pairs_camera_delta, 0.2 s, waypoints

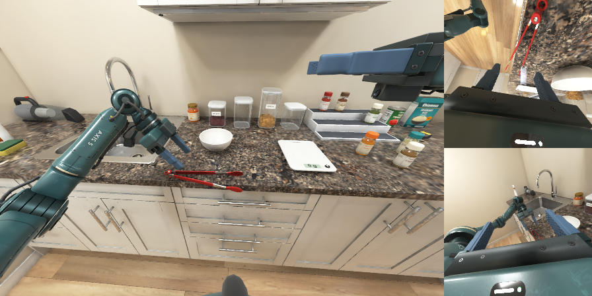R 148 -122 221, -93 -14 35, 38 -42 83, 110. L -126 28 471, 59 70 42, 7 -56 83, 72. Camera 1296, 0 -84 -55

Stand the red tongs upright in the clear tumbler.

R: position x=+0 y=+0 z=+0 | L: position x=+2 y=+9 z=+5 rotation rx=-0.5 ry=+0.7 rz=+3.5
